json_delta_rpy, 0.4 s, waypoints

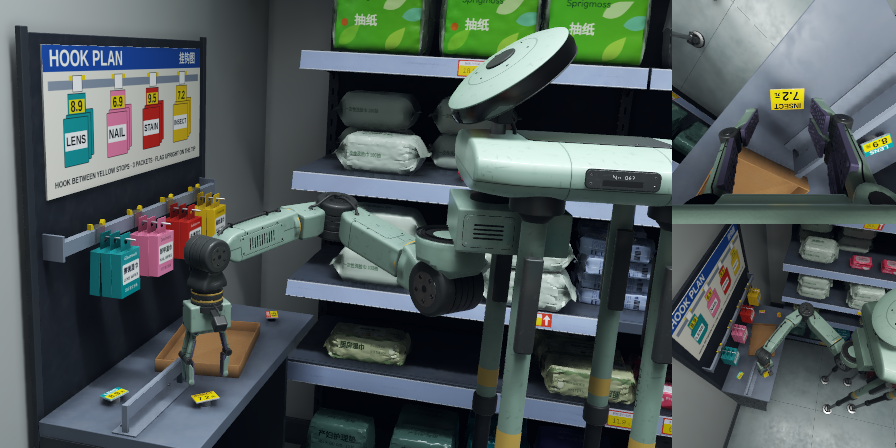R 694 12 71, -1 0 -100, 84 54 0, 62. Base. Camera 372 1404 720, 5 -97 -23, -100 -6 5

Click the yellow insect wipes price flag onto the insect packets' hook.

{"arm": {"position": {"x": -0.2, "y": 9.3, "z": -40.9}, "rotation": {"roll": -0.2, "pitch": -0.7, "yaw": 2.0}}, "base": {"forward": 0.1, "left": 0.2, "turn_left": 0.0}}
